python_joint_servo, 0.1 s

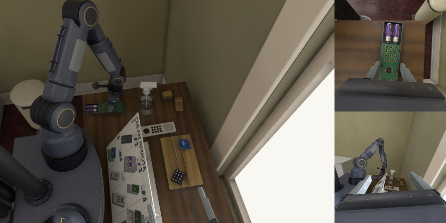R joints 61 14 44 99 50 96 53, 378 -191 486, -5 99 -10, 97 7 22, 110. L joints 47 37 1 118 -55 32 0, 237 431 34, -25 2 -97, 8 100 0, 56. Torso joints 574. Base. Camera 284 -318 1069, 18 53 -83, 97 -22 7
right.servo_j([1.057, 0.245, 0.769, 1.730, 0.870, 1.680, 0.934])
right.gripper.move(0.110)
left.servo_j([0.828, 0.644, 0.021, 2.059, -0.958, 0.560, 0.006])
left.gripper.move(0.056)
torso.move(0.574)
base.move(0.000, 0.000, 0.000)

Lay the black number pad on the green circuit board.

left.servo_j([0.836, 0.555, 0.060, 2.085, -0.895, 0.621, -0.053])
